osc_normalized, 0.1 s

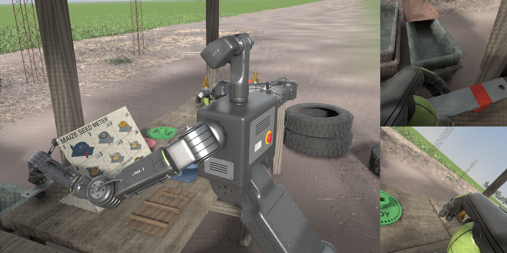R 453 -453 189, 41 -24 -88, 76 -44 47, 61, tips 15 9 124, 24 84 126, 6 85 125, -10 40 66, -21 39 60. L 680 299 50, 8 -57 -82, -99 -14 0, 31, tips 12 -23 124, 24 -72 125, 6 -67 124, -9 -40 59, -21 -40 53. Base. Camera -461 993 714, 53 -77 -35, -83 -56 -2

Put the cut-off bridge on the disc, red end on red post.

[0.000, 0.000, 0.000, 0.000, 0.000, 0.000, -0.27, 0.000, 0.000, 0.000, 0.000, 0.000, 0.000, 0.000, 0.000, 0.000, 0.000, 0.000, 0.000, 0.000, 0.000, 0.000, -0.003, 0.053, 0.031, 0.000, 0.000, 0.000, 0.66, 0.009, -0.001, -0.001, 0.000, 0.000, 0.000, 0.000, 0.000, 0.000, -0.006, -0.006, -0.004, -0.002, -0.005, -0.012, 0.000, 0.000, 0.000]
